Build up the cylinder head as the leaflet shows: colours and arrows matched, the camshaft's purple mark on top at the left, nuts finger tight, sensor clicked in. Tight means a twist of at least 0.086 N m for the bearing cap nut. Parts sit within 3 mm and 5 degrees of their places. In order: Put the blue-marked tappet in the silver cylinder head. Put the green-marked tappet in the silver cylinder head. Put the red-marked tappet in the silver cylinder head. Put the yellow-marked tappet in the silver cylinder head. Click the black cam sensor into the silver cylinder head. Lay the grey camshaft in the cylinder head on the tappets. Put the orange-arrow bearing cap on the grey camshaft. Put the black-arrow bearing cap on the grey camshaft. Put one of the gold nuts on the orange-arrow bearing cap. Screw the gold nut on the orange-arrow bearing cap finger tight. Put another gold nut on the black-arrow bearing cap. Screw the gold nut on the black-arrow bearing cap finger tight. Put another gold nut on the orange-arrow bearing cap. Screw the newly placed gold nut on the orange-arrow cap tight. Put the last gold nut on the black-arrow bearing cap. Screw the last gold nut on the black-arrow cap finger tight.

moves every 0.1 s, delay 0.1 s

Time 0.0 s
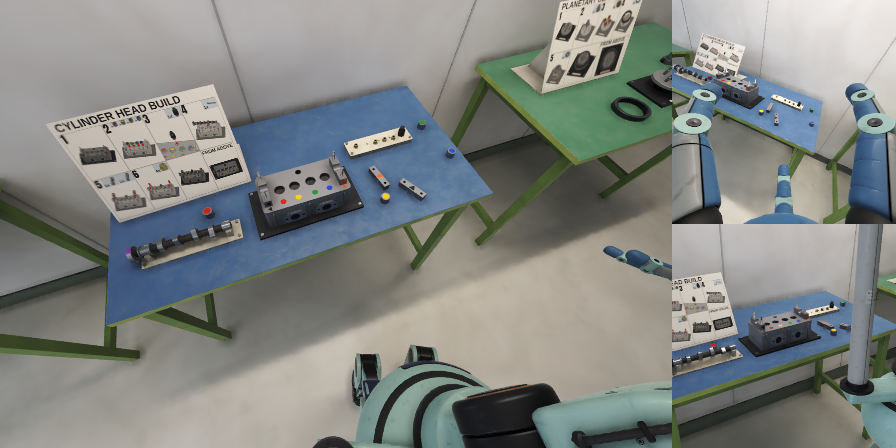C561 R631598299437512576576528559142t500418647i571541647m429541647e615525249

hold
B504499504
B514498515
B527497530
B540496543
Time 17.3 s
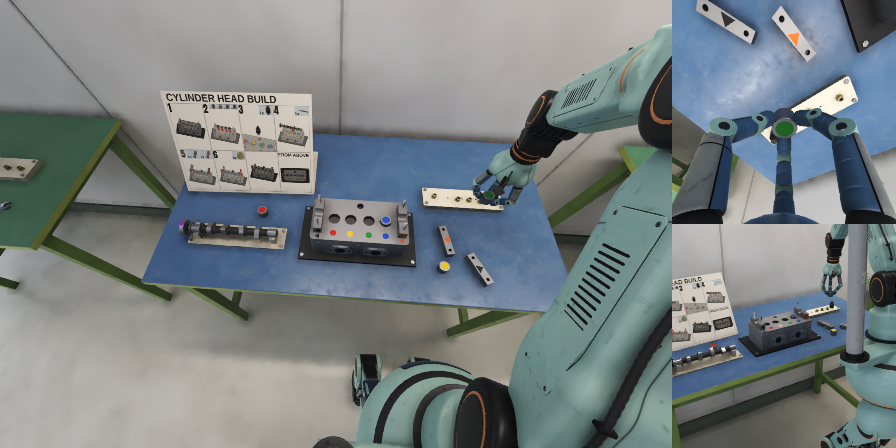C561 R599643351501600502461499592025t500480646i518510646m482511646e573523286

R450487488499491501500
R450488489499491501500
R449490490499491501500
R448491490500491500500
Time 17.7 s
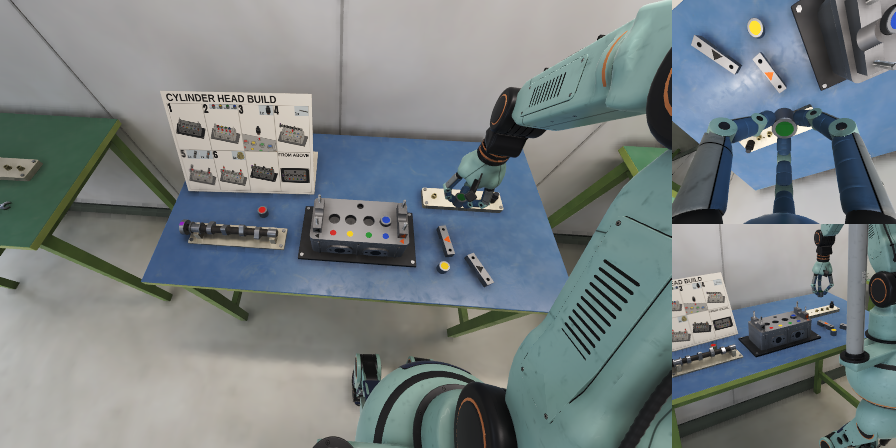C561 R576637345500600502448499586025t500480646i518510646m482511646e563517279

R448493491500491500500
R448495493499491501500
R448498494499491501500
R448502496500491501500t500508497i489494495m510494496
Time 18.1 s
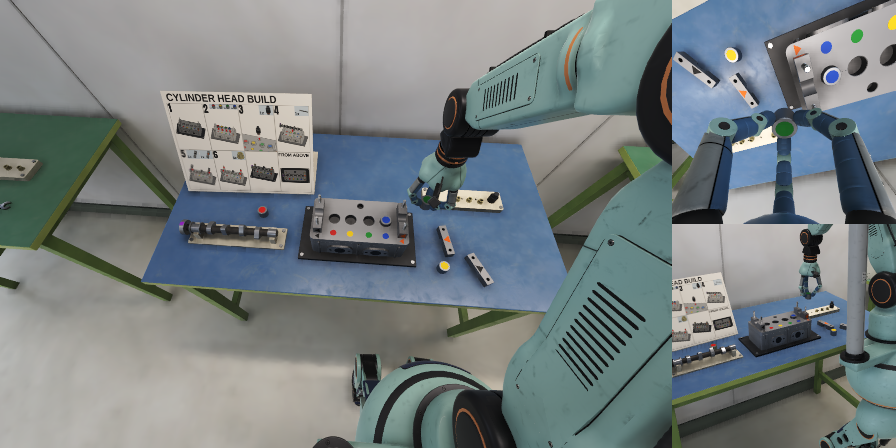C560 R556635342501600502438499579025t500480646i518510646m482511646e557515276

R447508497500491501500
R451517500500491501500
R457525503500491501500
R472529504500493501500
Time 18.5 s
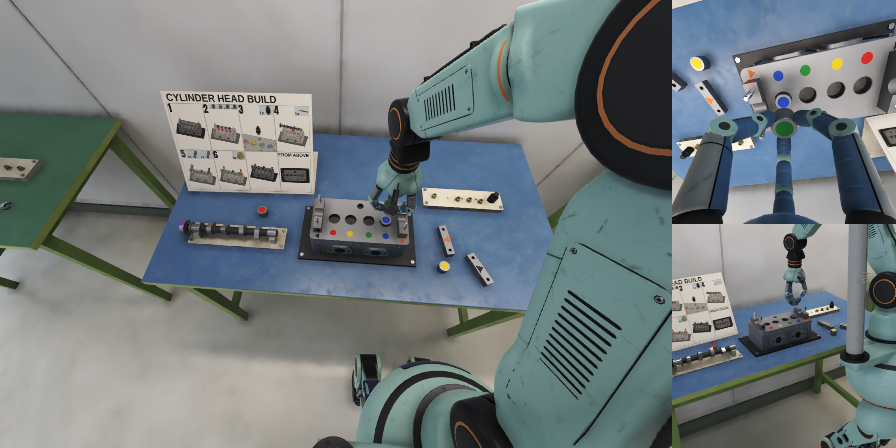C560 R534638340500600502428499570025t500480646i518510646m482511646e549516278

R486528504500494501500
R496517503
R499506501
hold
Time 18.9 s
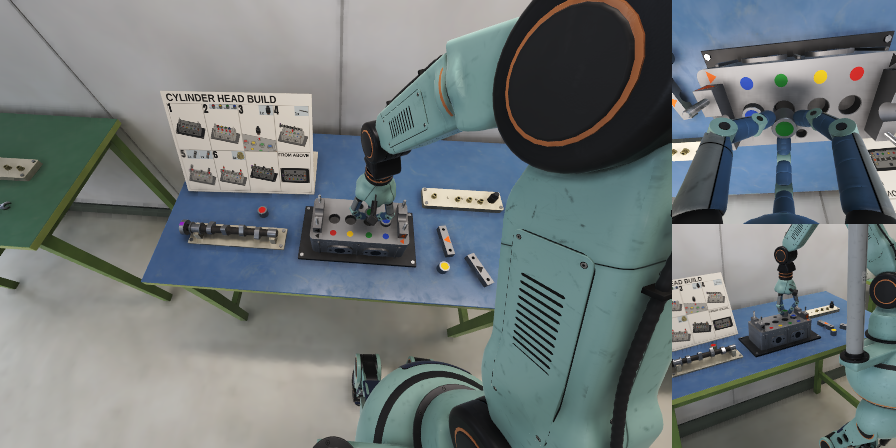C561 R526649342500600501423499563025t500480646i518510646m482511646e545522286

hold
R501504500
R501509499500500501500
R500509499
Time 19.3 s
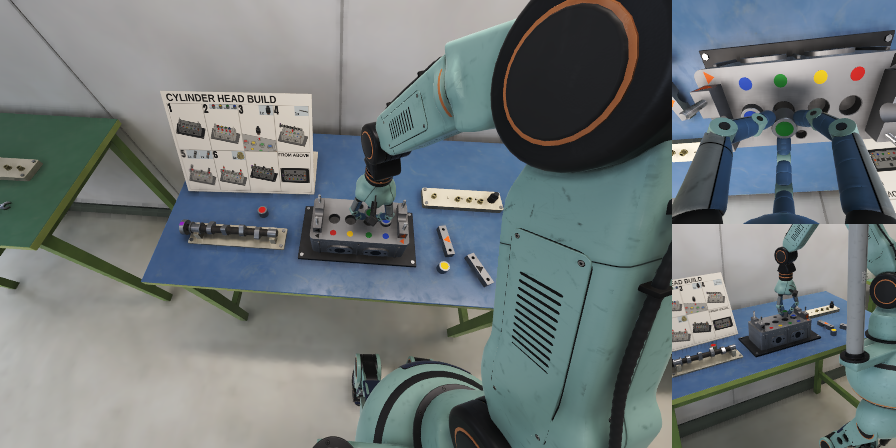C561 R526650342499600502423498563025t500480646i518510646m482510646e544523287

R500508499
R500510499
R500511500
R500507500
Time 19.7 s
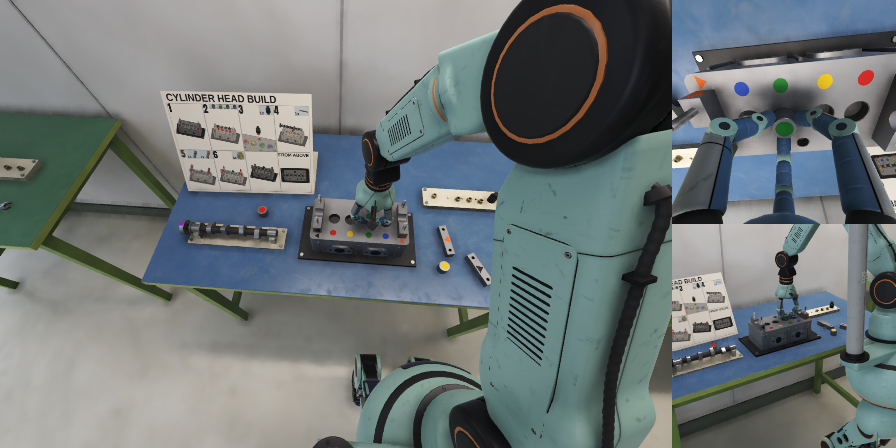C560 R526654341499600502423498563025t500480646i518510646m481510646e544524289

R500503500
hold
hold
Rt500504499i494497498m505497498
R500502500t500499500i499500500m501500500
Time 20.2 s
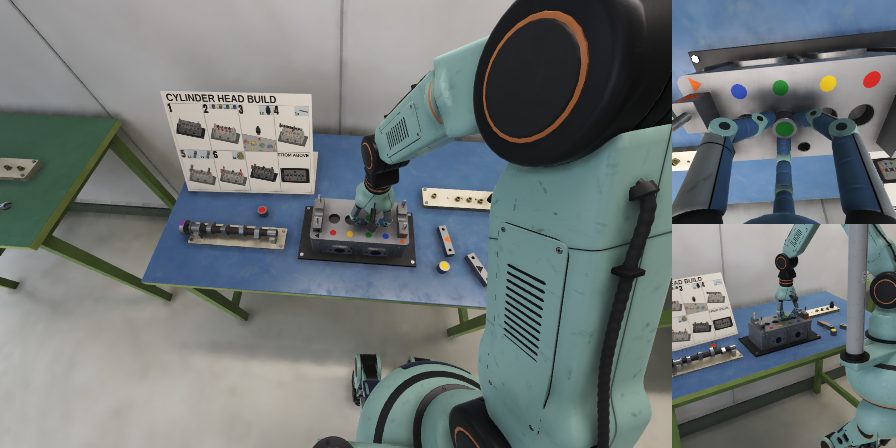C561 R526656341499600502423498563025t500480646i518511646m481511646e544525290

Rt500498500i502501500m498501500
R500499500499499500500t500496500i504502500m497502500
R498487500499497500500t500492500i507504500m494504500
R493473502500496500500
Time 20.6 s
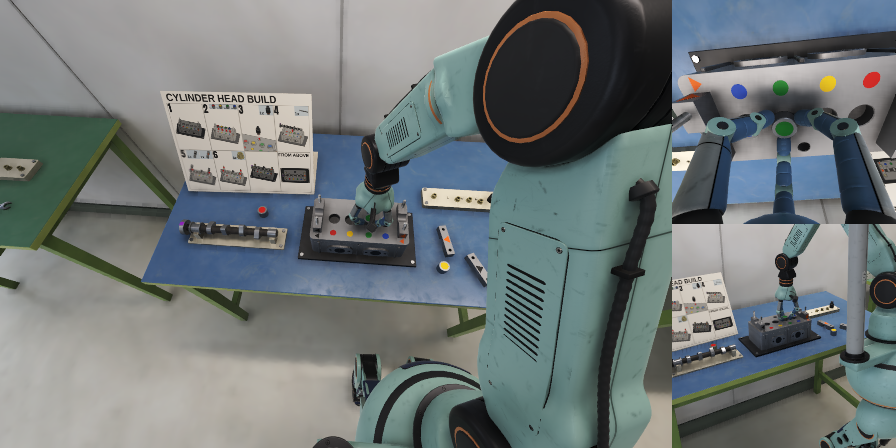C561 R526655341499600501422499562031t500477646i520512646m479512646e544524289

R480467505500493500500i503502500m497502500
R466469509500490499500i501500500
R456475512500489499500
R451481513500488500500
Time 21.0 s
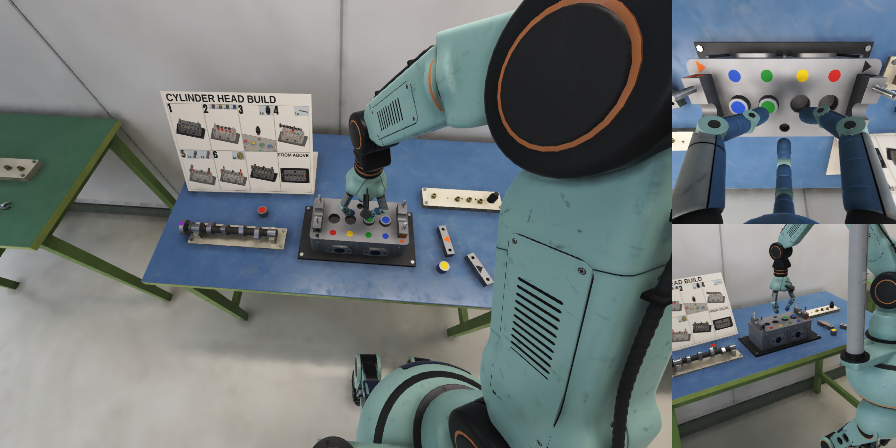C560 R517643343499600501416499554041t500471646i524515647m475515646e542521285

R449486513500488500500
R450490513500489500500
R448494513500489501500
R448498513500488501500
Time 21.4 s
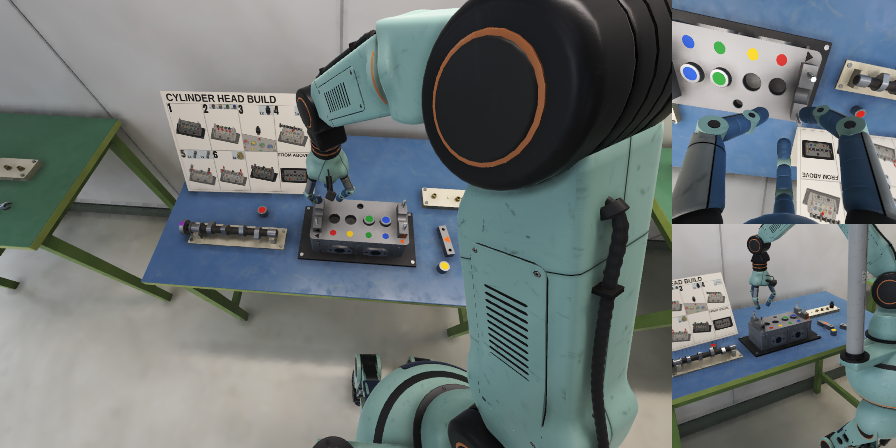C560 R493636350500600501407500537041t500471646i525514647m475515646e530527288

R448503513500488500500
R448507513500489500500
R449512513500489501500
R451517513500488501500
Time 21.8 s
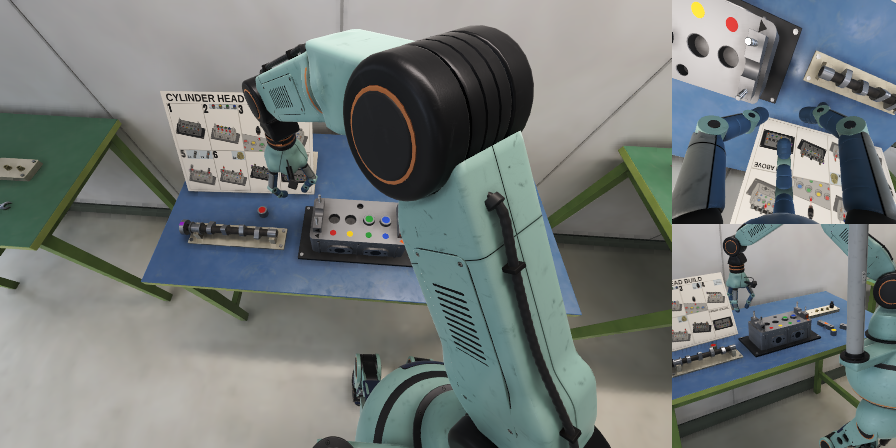C561 R470637355500600500402500520041t500471646i525514647m475515646e516540294

R455525512500489501500
R459533510501489501500
R468540508501489500500
R475545506500488500500
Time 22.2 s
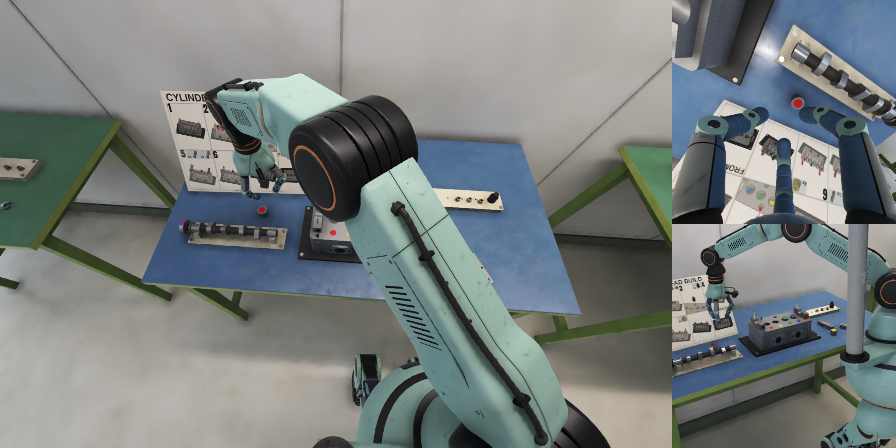C561 R451649360500600500400500503041t500471646i525514647m475515646e504560299

R485545505500488501500
R493539503501489501500
R498522501501494501500
R500507500
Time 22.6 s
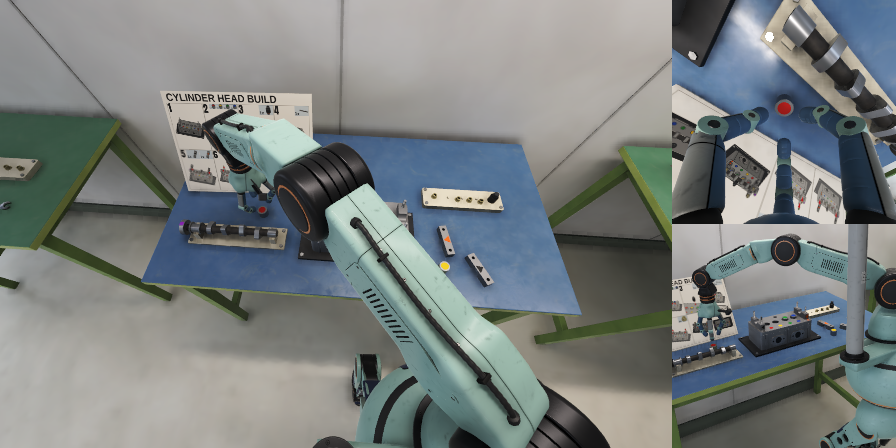C561 R445665361501600500401500487041t500471646i525514647m475515646e500572301

hold
hold
R501510500
R502520500
